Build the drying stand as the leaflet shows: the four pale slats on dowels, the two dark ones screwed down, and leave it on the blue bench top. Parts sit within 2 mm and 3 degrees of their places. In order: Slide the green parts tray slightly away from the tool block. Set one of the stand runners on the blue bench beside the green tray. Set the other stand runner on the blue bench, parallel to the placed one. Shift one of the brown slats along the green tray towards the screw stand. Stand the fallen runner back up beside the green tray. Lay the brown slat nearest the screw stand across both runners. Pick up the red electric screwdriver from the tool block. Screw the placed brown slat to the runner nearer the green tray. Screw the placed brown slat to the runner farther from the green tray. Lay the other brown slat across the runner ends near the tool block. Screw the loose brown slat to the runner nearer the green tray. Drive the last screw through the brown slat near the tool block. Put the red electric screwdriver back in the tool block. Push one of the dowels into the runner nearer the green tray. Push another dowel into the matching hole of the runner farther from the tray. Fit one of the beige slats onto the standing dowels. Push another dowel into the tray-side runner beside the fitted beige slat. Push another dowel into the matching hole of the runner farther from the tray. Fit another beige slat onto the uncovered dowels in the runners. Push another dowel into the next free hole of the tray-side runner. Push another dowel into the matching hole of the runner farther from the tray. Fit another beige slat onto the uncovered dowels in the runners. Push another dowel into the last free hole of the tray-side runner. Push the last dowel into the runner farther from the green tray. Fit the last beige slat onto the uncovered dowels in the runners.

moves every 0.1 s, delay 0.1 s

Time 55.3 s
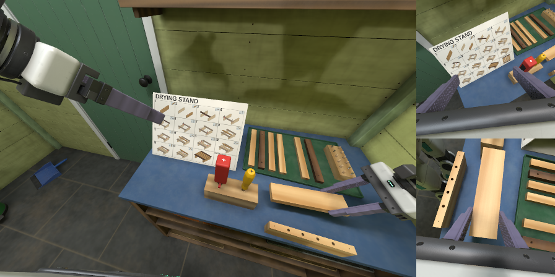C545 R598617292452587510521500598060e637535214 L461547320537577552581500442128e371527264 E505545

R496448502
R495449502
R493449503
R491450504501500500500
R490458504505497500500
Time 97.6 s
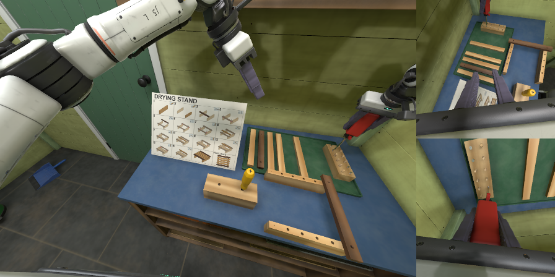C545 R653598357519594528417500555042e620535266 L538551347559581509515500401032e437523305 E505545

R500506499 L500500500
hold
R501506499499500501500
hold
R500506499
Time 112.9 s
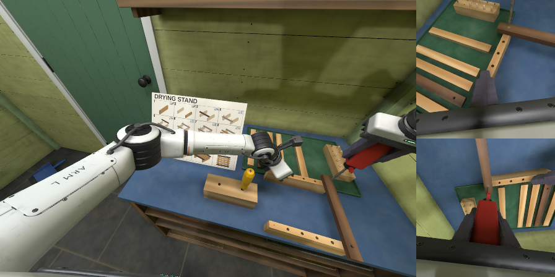C545 R616590314518594528417500555042e636535228 L578623323561577516525500403000e464558300 E505545

L499482497
L497466492
L490466479
L484474466500500500500
L480485459
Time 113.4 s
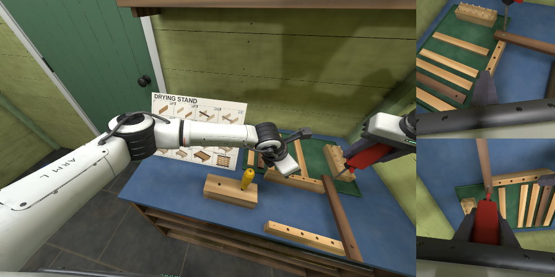C545 R616590314518594528417500555042e636535228 L575612318560579515525500403000e460551302 E505545

L476494457
L469500460500500499500e473497505
L462501466e469499504
R499499500 L456501473
L453501479
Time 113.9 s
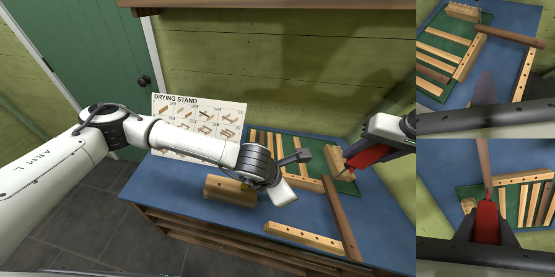C545 R616590314518594528417500555042e636535228 L558608296561577516525501403000e442549306 E505545

L451501484
L451502488e453499496
L454502492e455498493
L461501494e460497492
L477501497e476499494
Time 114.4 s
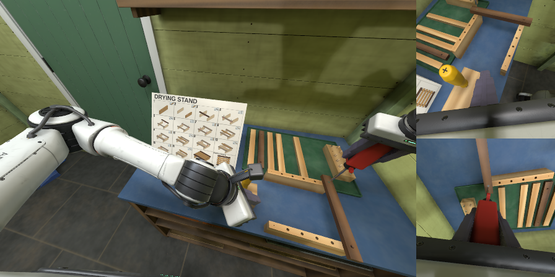C545 R616590314518594528417500555042e636535228 L532608289561577516525500403000e419549303 E505545

L492501499500500500500e491498498
Le499499500
hold
hold
hold
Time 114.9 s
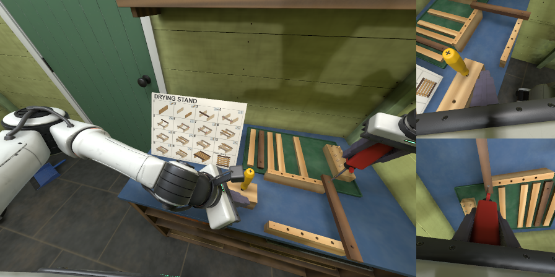C545 R616590314518594528417500555042e636535228 L528608288561577516525500403000e416549302 E505545

B500500505
B500500519
R499499500 B500500535
R498499501 B500500544
B500500541
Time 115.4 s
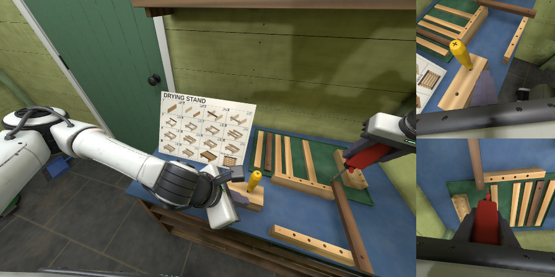C545 R616590314518594528417500555042e636535226 L528608288561577516525500403000e418549304 E505545

B500500527
R501499499
R502499498
hold
hold
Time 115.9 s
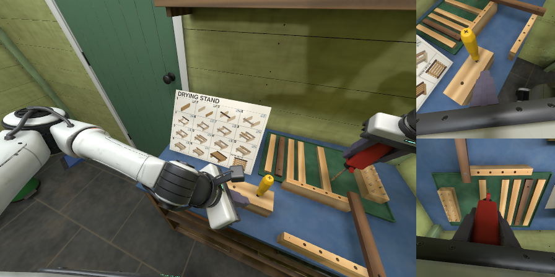C545 R616590314518594528417500555042e636535228 L528608288561577516525500403000e416549302 E505545

hold
R512493506500501500500
R525488512500503500500
R535491517500504500500
R541498520501503499500
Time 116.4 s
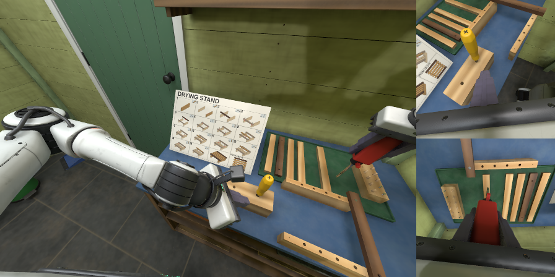C545 R625587318519594527419500558042e636534230 L528608289561577516525500403000e416549302 E505545

R544502521501503499500
R544503521501503499500
R544504521501503499500
R544503521501503499500
R544503521501503499500
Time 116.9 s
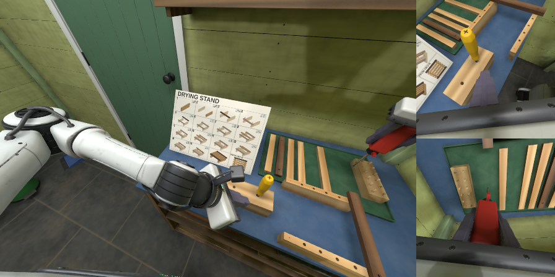C545 R647589329520594526422499562042e635535235 L528608288561577516525500403000e416549302 E505545

R544503521501503498500
R543504522501503498500
R541506521501503499500e486496532
R531512516501503499500
R521514510501503498500
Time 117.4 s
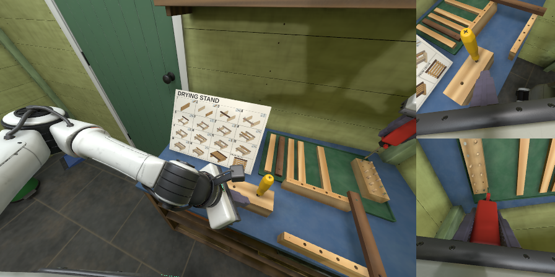C545 R671592340522594526426499567042e628533253 L528607288561577516525500403000e416548302 E505545

R510511504
hold
hold
hold
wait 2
R499498500
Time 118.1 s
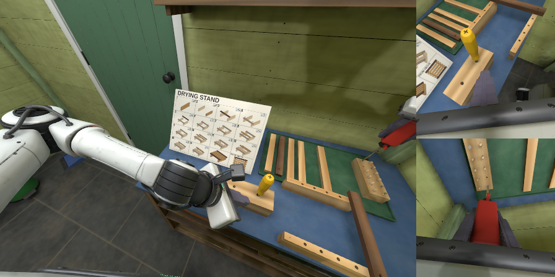C545 R674595341524594526427500568042e627534255 L528607288561577516525500403000e416548302 E505545

R499497500
R499497500
hold
hold
R500502501
R501505501
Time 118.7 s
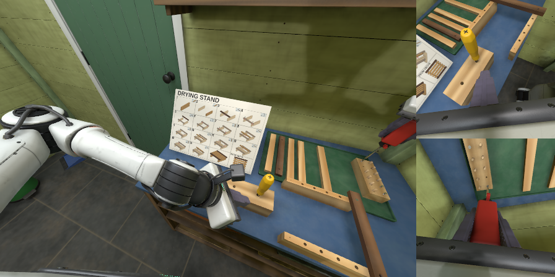C545 R674595341524594526427500568042e627534255 L528607288561577516525500403000e416548303 E505545

R501505501
R501503500
R500503499
R500504498
R500505498
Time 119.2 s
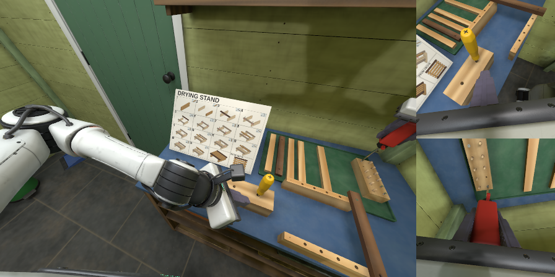C545 R674597342524593526427500568042e627535256 L528607289561577516525500403000e417548303 E505545

R501506498
hold
hold
hold
R500503499
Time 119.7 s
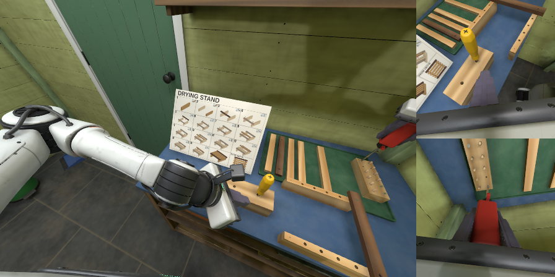C545 R675597342525593527427500568042e628535255 L528607289561577516525500403000e417548303 E505545

R499499500
R499496500
R500493500
R500493500
hold
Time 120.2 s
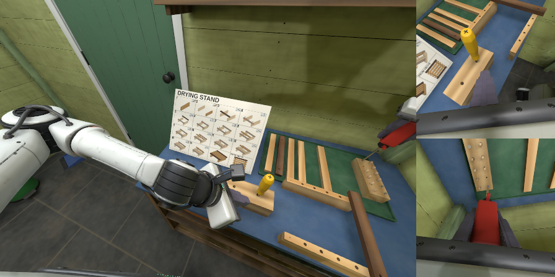C545 R674595341524594526427500568042e627534256 L528607288561577516525500403000e416548302 E505545

hold
hold
R500500500
R500502500
R500503500
R500503500
